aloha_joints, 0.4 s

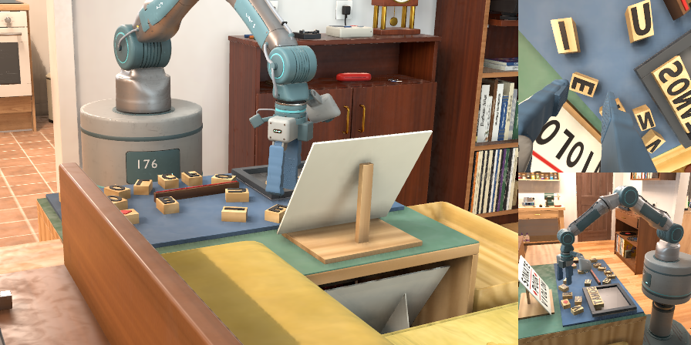R joints -16 51 74 0 54 -28, 677 184 74, -1 1 -100, -69 72 1, 56. Torso joints 65. Base. Camera 2029 -358 515, -91 32 -28, 33 94 2
[-0.275, 0.899, 1.295, 0.008, 0.947, -0.495, 0.62, 0.065, 0.000, 0.000, 0.000]

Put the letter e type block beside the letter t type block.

[-0.257, 0.936, 1.254, 0.000, 0.950, -0.443, 0.62, 0.065, 0.000, 0.000, 0.000]
